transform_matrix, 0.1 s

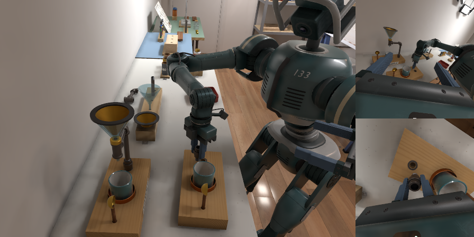R 404 -37 94, -1 1 -100, -17 99 1, 29. L 331 283 344, 40 -92 -7, -91 -40 6, 110. Base. Camera 796 559 669, -39 -75 -53, -90 44 3
right matrix: -0.986 -0.168 -0.008 0.404 -0.168 0.986 0.006 -0.037 0.007 0.007 -1.000 0.094; gripper: 0.029
left matrix: 0.079 -0.915 0.396 0.331 -0.041 -0.400 -0.916 0.283 0.996 0.056 -0.069 0.344; gripper: 0.110
base: 0.000 0.000 0.000

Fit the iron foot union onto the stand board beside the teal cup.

right matrix: -0.985 -0.172 -0.005 0.399 -0.172 0.985 0.000 -0.038 0.005 0.001 -1.000 0.094; gripper: 0.000
